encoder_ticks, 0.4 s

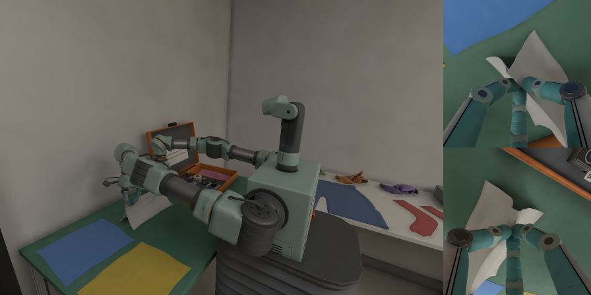R joints 96 3 -100 35 -113 109 -4, 665 -89 103, 0 0 -100, -100 0 0, 4, tips 0 -17 143, 6 -4 147, -4 -4 147. L joints 100 4 -113 36 -99 102 -2, 666 99 103, 0 0 -100, 100 0 0, 2, tips 0 16 144, 6 0 147, -5 1 146. Torso joints 330. Base. Camera -75 623 622, 46 -84 -28, -87 -49 4
3143,2085,910,2445,758,3283,2005,4,0,-17,143,6,-4,147,-4,-4,147,3182,2089,767,2456,926,3214,2020,2,0,16,144,6,0,147,-5,1,146,330,0,0,2048

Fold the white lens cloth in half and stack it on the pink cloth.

3211,2115,921,2553,766,3340,2121,19,0,-11,141,-17,-11,132,20,-11,131,3245,2090,743,2436,931,3296,1885,14,0,8,140,-16,9,131,16,9,132,330,0,0,2048
